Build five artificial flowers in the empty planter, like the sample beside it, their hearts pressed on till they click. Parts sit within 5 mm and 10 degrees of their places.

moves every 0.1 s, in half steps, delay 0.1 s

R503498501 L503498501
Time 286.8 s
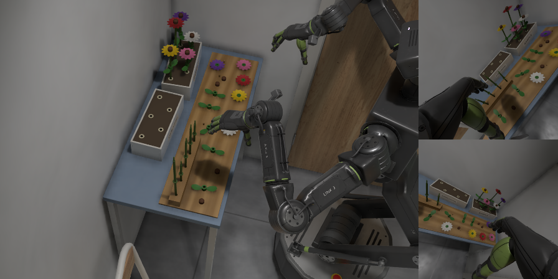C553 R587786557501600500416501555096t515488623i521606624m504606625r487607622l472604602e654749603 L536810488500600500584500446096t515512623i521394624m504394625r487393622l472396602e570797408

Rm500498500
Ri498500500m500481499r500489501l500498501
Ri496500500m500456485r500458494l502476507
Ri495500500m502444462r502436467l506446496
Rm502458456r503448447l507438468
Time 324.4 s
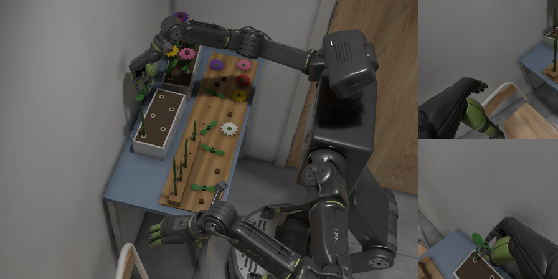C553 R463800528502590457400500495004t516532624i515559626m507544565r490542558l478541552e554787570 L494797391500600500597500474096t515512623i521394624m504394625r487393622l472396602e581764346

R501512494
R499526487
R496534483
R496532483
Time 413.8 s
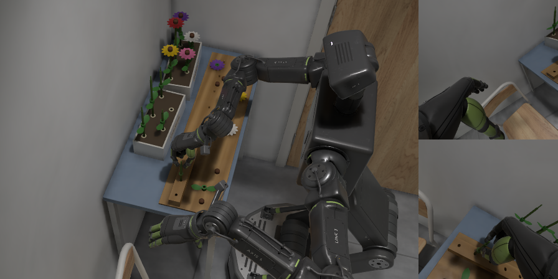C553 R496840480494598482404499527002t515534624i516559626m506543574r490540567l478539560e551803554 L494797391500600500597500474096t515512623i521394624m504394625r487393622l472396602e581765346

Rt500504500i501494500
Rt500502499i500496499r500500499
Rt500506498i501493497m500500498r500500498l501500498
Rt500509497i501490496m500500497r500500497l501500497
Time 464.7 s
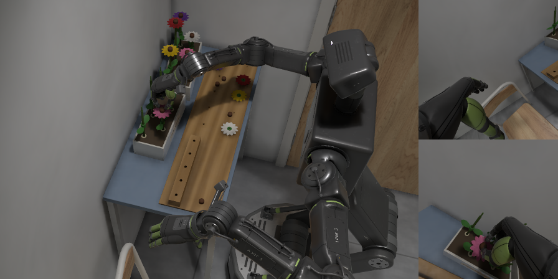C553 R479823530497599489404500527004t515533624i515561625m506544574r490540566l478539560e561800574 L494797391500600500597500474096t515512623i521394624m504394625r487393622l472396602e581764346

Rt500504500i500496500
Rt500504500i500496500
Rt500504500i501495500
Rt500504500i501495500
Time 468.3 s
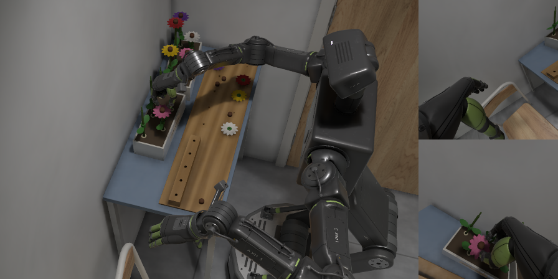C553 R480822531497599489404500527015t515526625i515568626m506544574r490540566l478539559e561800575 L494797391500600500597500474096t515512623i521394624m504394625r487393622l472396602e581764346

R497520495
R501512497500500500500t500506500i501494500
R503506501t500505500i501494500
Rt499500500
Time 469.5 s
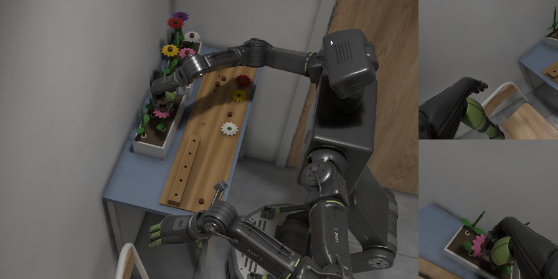C553 R479825530498599490404500527007t515531625i515561626m506544571r490540563l479539557e561802574 L494797391500600500597500474096t515512623i521394624m504394625r487393622l472396602e581764346

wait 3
R503500501
R500504500
hold
hold
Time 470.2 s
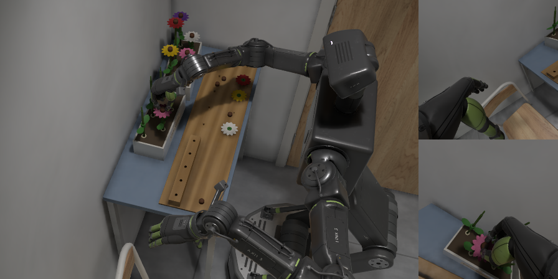C553 R479825530498599490404500527007t515531625i515561626m506544571r490541562l479540556e561802574 L494797391500600500597500474096t515512623i521394624m504394625r487393622l472396602e581764346

hold
Rt500502500i500499500
Rt500499500i500499500
Rt500498500i500502500
Rt500496500i500504500
Rt500494500i499508500m500500501r500500501l500500501
Rt500496500m500500502r500500502
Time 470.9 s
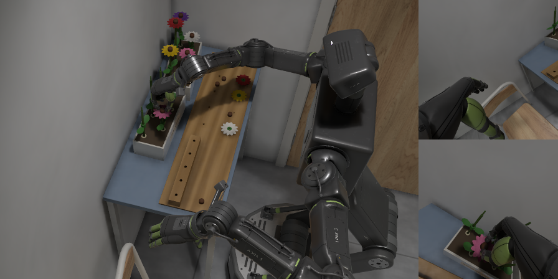C553 R479826530498599490404500527009t515529625i515562626m506544571r490541562l479540556e561802574 L494797391500600500597500474096t515512623i521394624m504394625r487393622l472396602e581764346

Rl500500502
Ri500501499m500500502r500500502
hold
Rl500499501
R504488502t500490500i500510500r500499501e498488504
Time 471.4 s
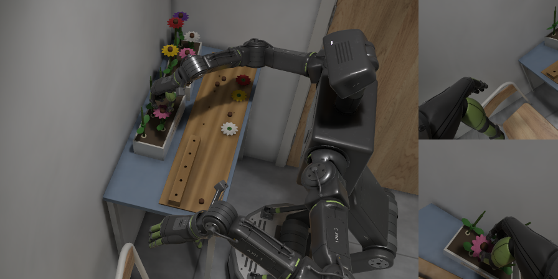C553 R479826530498599490404500527016t515525625i515568625m506544574r490541565l479540558e561802574 L494797391500600500597500474096t515512623i521394624m504394625r487393622l472396602e581764346

R505470504t500478499i500522500
R517460508500498500500
R540464515500496500500t500487500
R565486520498488501500t500495500i500504500
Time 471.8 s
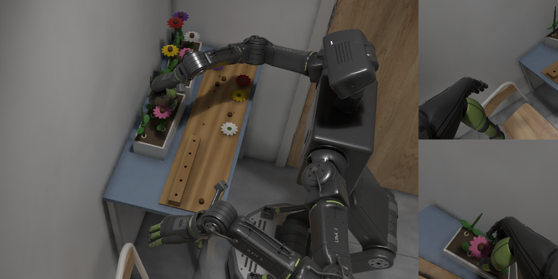C553 R480821530498599490403500526042t515508624i515587625m506544574r490540566l478539559e561799575 L494797391500600500597500474096t515512623i521394624m504394625r487393622l472396602e581764346

R586516523497478499500
R595540522497470499500
R595552522499466498500
R591558520499466498500
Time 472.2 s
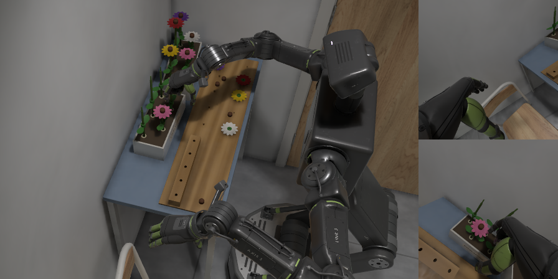C553 R496823535498599489401500512049t515503624i515591625m506544574r490540566l478539559e574803586 L494797391500600500597500474096t515512623i521394624m504394625r487393622l472396602e581764346

R588560520497466499500
R587562518497466499500
R585564517497466499500e596494539
R582566517497468499500
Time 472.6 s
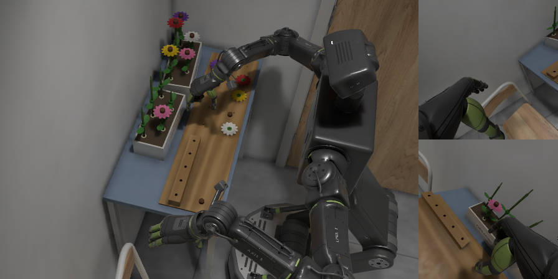C553 R515836538502599488401500487049t515503624i515591625m506544574r490540566l478539559e594807597 L494797390500600500597500474096t515512623i521394624m504394625r487393622l472396602e581764346

R580568518498468497500
R572564516499470498500
R561556513497474499500
R549546509497480499500
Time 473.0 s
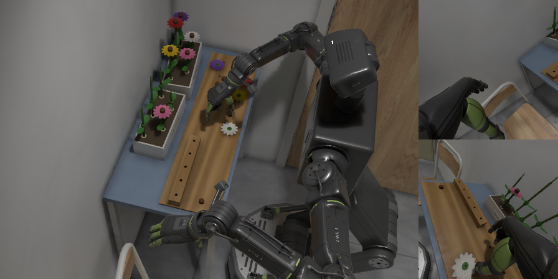C553 R532850542505599488407500464049t515503624i515591625m506544574r490540566l478539559e612804603 L495797391500600500597500474096t515512623i521394624m504394625r487393622l472396602e581764346

R536536508499486498500
R525526506500488500500
R518518505500492500500
R510512505500496500500
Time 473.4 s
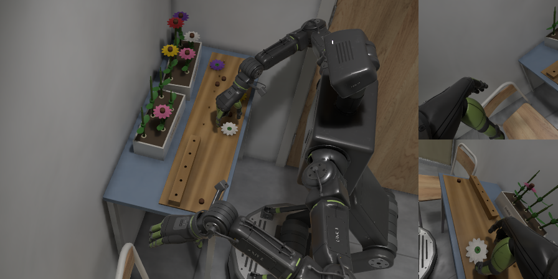C553 R541859544506599488412500452049t515503624i515591625m506544574r490540566l478539559e620802604 L495797391500600500597500474096t515512623i521394624m504394625r487393622l472396602e581764346

R507508503499496498500
hold
hold
hold
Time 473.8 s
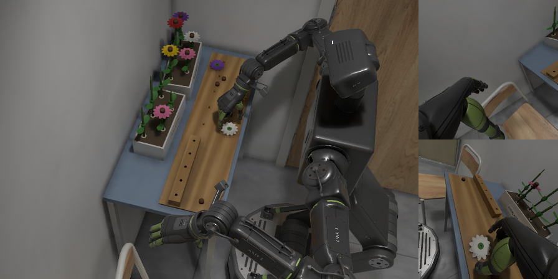C553 R542861544507599488413500450049t515503624i515591625m506544574r490540566l478539559e621802604 L495797391500600500597500474096t515512623i521394624m504394625r487393622l472396602e581764346

hold
hold
hold
hold
hold
R500500500
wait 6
R499514498
R497528495501502502500
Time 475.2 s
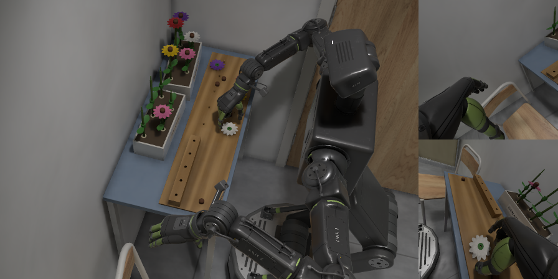C553 R542861544507599488413500450049t515503624i515591625m506544574r490540566l478539559e620802604 L495797391500600500597500474096t515512623i521394624m504394625r487393622l472396602e581764346

R498532494
R501528497t500505500i500495500
R502520499
R502510499t500505500i500495500
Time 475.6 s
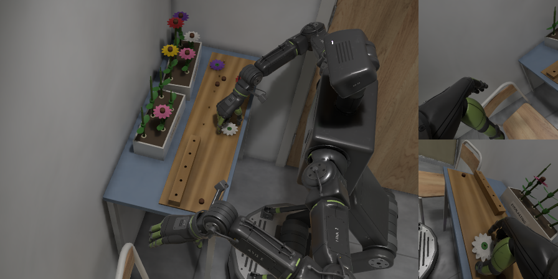C553 R541868543507599488413500451046t515505624i515588625m506544574r490540566l478539559e620805603 L495797391500600500597500474096t515512623i521394624m504394625r487393622l472396602e581764346

Rt500504500i500495500
Rt500501500i500499500
Rt500505500i500495500m500499499r500500499
Rt501507500i501493500m500500497r500500497l501500497
hold
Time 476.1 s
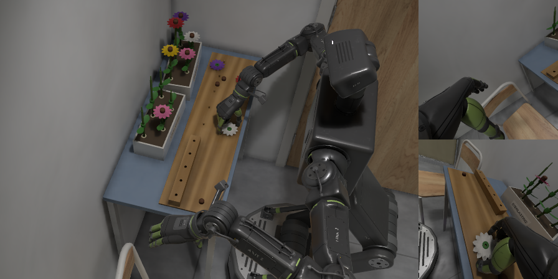C553 R541868543507599488413500451042t515508624i515585625m506544573r490540565l478539559e619806603 L495797391500600500597500474096t515512623i521394624m504394625r487393622l472396602e581764346

Rt501508500i501492500m500500497r500500497
Rt500508500m500500497r500500497l501501498
Rm500500497r500500497l501501498
R500496500m500500497r500500497l500500498
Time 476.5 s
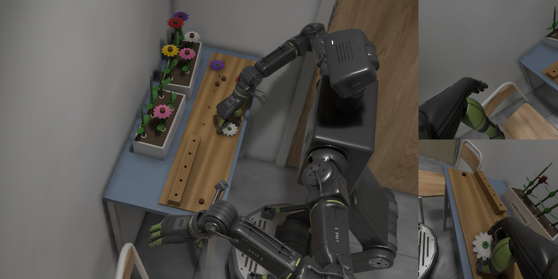C553 R541868543507599488413500451041t515508624i515584625m506544569r490540562l479540556e620806603 L495797391500600500597500474096t515512623i521394624m504394625r487393622l472396602e581764346

R499480503t501508500m500500497l500500498
R499456506
R497428514m500501497r500501498
R492408521l500501499
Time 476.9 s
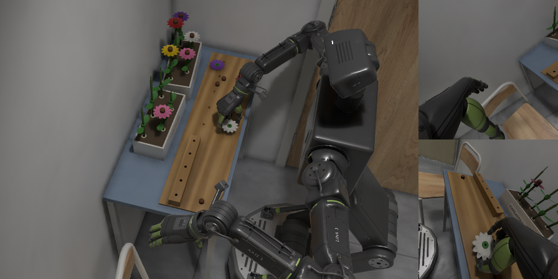C553 R541860544506599488413500451041t515508624i515584625m506544566r491540559l479540553e620802604 L495797391500600500597500474096t515512623i521394624m504394625r487393622l472396602e581764346

R487398525
R485396524i500493500r499501499l500501499
R480396525497502499500
R474396526
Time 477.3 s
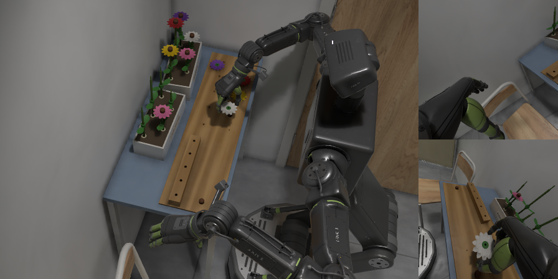C553 R538841548506599488413500451041t515508624i515585625m506545564r490541558l479541552e620796606 L495797391500600500597500474096t515512623i521394624m504394625r487393622l472396602e581764346

R465400527500502500500
R457404525
R443412522
R430422521
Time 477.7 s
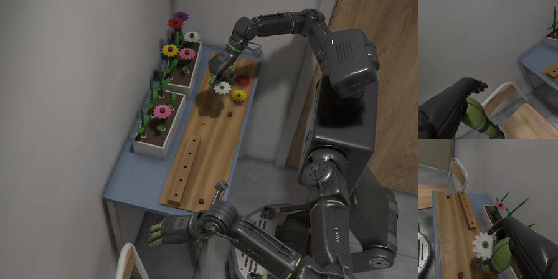C553 R530820554506599488412499452041t515508624i515585625m506545564r490541557l478541552e613793606 L495797391500600500597500474096t515512623i521394624m504394625r487393622l472396602e581764346

R416438518e413492482
R407458514500502500500
R399482510
R396504505
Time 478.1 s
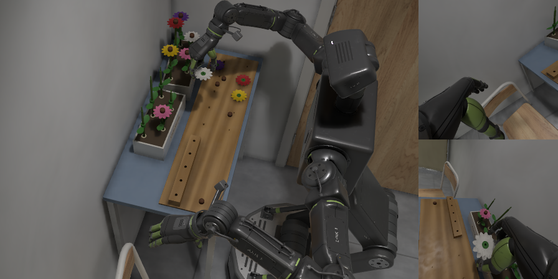C553 R511808557506599487412499453041t515508624i515585625m506545564r490541557l478541552e595791602 L494797391500600500597500474096t515512623i521394624m504394625r487393622l472396602e581764346

R400524500503502501500
R406536498
R420538497
R436536496
